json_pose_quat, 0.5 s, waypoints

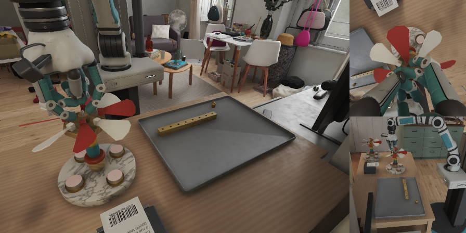R 592 -241 230, 0 4 -100, -98 -20 0, 25, tips 0 29 98, 17 -5 147, 5 -15 115, -4 -17 113, -17 -5 146. Base. Camera 959 -258 431, -68 47 -56, 55 83 3
{"arm": {"position": [0.592, -0.241, 0.230], "rotation": [0.013, -0.774, 0.633, 0.014], "gripper": 0.025, "thumb": [0.000, 0.029, 0.098], "index": [0.017, -0.005, 0.147], "middle": [0.005, -0.015, 0.115], "ring": [-0.004, -0.017, 0.113], "little": [-0.017, -0.005, 0.146]}, "base": [0.000, 0.000, 0.000]}

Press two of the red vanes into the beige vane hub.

{"arm": {"position": [0.570, -0.244, 0.240], "rotation": [0.009, -0.948, 0.317, 0.005], "gripper": 0.031, "thumb": [0.000, 0.028, 0.100], "index": [0.016, -0.005, 0.147], "middle": [-0.012, -0.017, 0.095], "ring": [0.013, -0.018, 0.095], "little": [-0.017, -0.005, 0.147]}}
